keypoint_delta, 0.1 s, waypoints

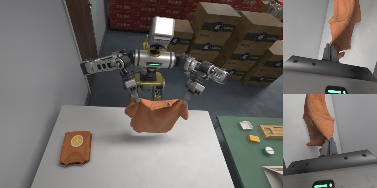R 42 622 448, 42 74 -53, 2 -59 -81, 4. L 298 623 452, -40 74 -54, -1 58 81, 3. Base. Camera 1892, 8 78 62, 100 -10 0

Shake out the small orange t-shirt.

R500499500499503504499498497 L500499499500504506500499498 B500500500
